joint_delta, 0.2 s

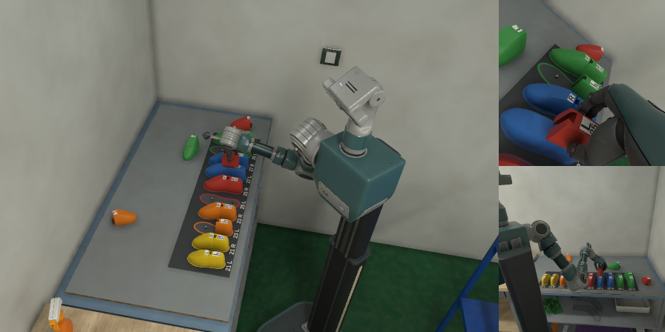R joints -30 16 61 109 -4 -101 81, 53 -599 136, 0 -1 -100, -72 -70 1, 32, tips 15 23 124, 24 70 126, 7 70 125, -10 42 56, -22 41 51. Torso joints 903. Base. Camera 957 646 1519, -46 -57 -68, -81 58 7

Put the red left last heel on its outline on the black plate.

R500501500499501500500485t504535487i497479494m499483494r500500500l501499501 B530547500
